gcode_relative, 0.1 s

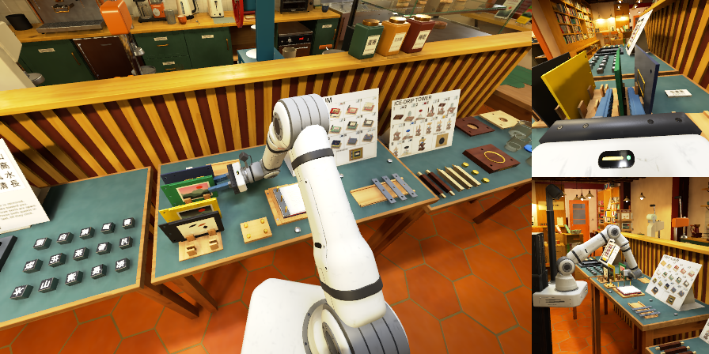R 438 433 73, -43 89 -14, 90 43 1, 26. Base. Head 9 49. Camera 1 162 667, 65 10 -75, 16 -99 0

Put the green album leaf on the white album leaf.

G4 P0
